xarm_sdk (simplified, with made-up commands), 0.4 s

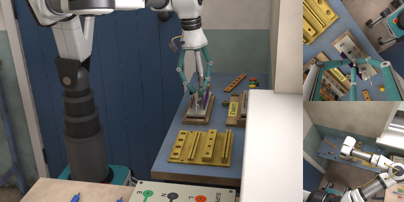R 493 -135 81, 8 5 -100, -38 93 1, 18, tips 0 -15 199, 14 7 200, -13 8 200. Base. Camera 668 -1287 569, -25 88 -41, 97 25 -7
arm.set_servo_cartesian([493.1, -135.3, 80.6, 179.2, 5.4, -157.8])
arm.set_gripper_position(87)
arm.move_thumb(0.0, -15.1, 199.5)
arm.move_index(13.5, 7.4, 199.5)
arm.move_middle(-13.5, 7.6, 200.1)
base.move(0.0, 0.0, 0.0)

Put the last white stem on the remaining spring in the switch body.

arm.set_servo_cartesian([519.1, -187.7, 101.2, 174.5, 8.2, -177.1])
arm.set_gripper_position(88)
arm.move_thumb(0.0, -15.2, 199.5)
arm.move_index(12.8, 7.3, 199.4)
arm.move_middle(-13.6, 7.6, 200.0)
base.move(0.1, 0.0, 0.0)
